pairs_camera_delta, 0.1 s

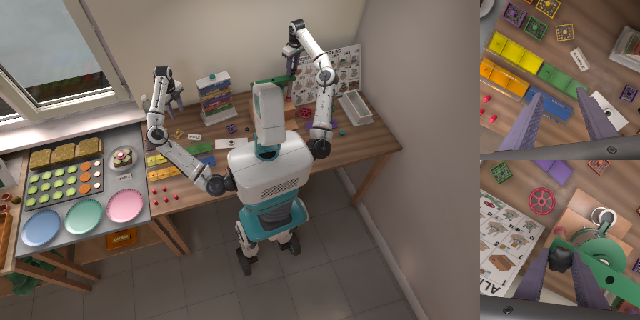R 284 -487 1560, 5 54 84, -79 54 -30, 35. L -324 -242 1468, 5 54 84, 57 -71 42, 53. Base. Camera 1391, -5 -54 -84

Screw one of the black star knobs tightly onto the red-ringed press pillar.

R: position x=+0 y=+0 z=+0 rotation rx=+0.1 ry=+0.5 rz=+0.8 grip=+10 | L: position x=+0 y=+0 z=+0 | base forward=+0 left=+0 turn_left=+0.0
